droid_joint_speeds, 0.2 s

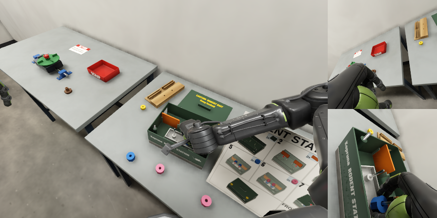R joints 76 46 -112 128 22 -83 90, 396 -177 64, 2 -21 -98, 100 6 1, 33, tips 15 22 124, 24 71 126, 6 70 125, -10 43 56, -22 42 51. L joints 112 82 -92 117 91 -71 17, 434 331 333, 0 1 -100, -94 34 0, 11, tips 15 -29 124, 15 -65 126, 6 -44 74, -10 -40 66, -21 -39 59. Torso joints 463. Base. Camera 99 -14 628, 64 -13 -76, -20 -98 0

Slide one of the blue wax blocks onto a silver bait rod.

[0.00, 0.00, 0.00, 0.00, 0.00, 0.00, 0.00, 0.58, 0.000, -0.005, 0.000, 0.000, 0.006, 0.000, 0.000, 0.008, 0.000, 0.002, -0.008, 0.029, 0.000, -0.007, 0.016, 0.00, 0.00, 0.00, 0.00, 0.00, 0.00, 0.00, 0.89, 0.000, 0.000, 0.000, 0.000, 0.000, 0.000, 0.000, 0.000, 0.000, 0.000, 0.000, 0.000, 0.000, 0.000, 0.000, 0.000, 0.000, 0.000, 0.00]
